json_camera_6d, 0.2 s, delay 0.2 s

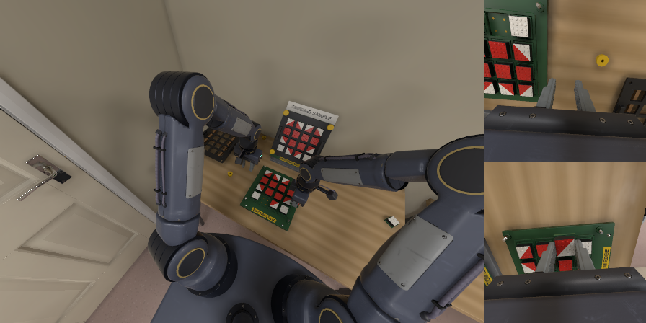R 220 157 692, 1 60 80, -49 70 -52, 31. L 24 23 779, 0 60 80, -87 -39 30, 31. Base. Camera 1546, 0 -60 -80
{"right": {"position": [0.220, 0.157, 0.692], "rotation": [0.873, 0.384, -0.300, -0.488, 0.699, -0.523], "gripper": 0.031}, "left": {"position": [0.024, 0.023, 0.779], "rotation": [-0.491, 0.696, -0.524, -0.871, -0.389, 0.299], "gripper": 0.031}, "base": [0.000, 0.000, 0.000]}

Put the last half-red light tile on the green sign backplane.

{"right": {"position": [0.121, 0.146, 0.710], "rotation": [0.869, 0.393, -0.302, -0.496, 0.699, -0.516], "gripper": 0.028}, "left": {"position": [-0.054, 0.013, 0.785], "rotation": [-0.491, 0.697, -0.523, -0.871, -0.391, 0.297], "gripper": 0.031}, "base": [0.000, 0.000, 0.000]}
